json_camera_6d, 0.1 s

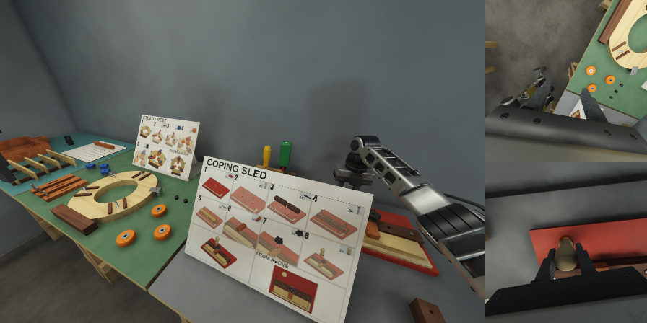R 390 130 618, 0 88 48, 96 14 -25, 36. L -427 41 257, 0 88 48, 22 -47 86, 58. Base. Head -17 29. Camera 483, 0 -88 -48
{"right": {"position": [0.390, 0.130, 0.618], "rotation": [0.289, -0.458, 0.841, 0.957, 0.141, -0.252], "gripper": 0.036}, "left": {"position": [-0.427, 0.041, 0.257], "rotation": [-0.976, -0.105, 0.189, 0.216, -0.468, 0.857], "gripper": 0.058}, "base": [0.000, 0.000, 0.000], "head": [-0.300, 0.504]}

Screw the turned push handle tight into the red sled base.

{"right": {"position": [0.390, 0.129, 0.619], "rotation": [0.640, -0.371, 0.673, 0.768, 0.303, -0.564], "gripper": 0.000}, "left": {"position": [-0.427, 0.041, 0.257], "rotation": [-0.976, -0.105, 0.189, 0.216, -0.468, 0.857], "gripper": 0.058}, "base": [0.000, 0.000, 0.000], "head": [-0.298, 0.504]}
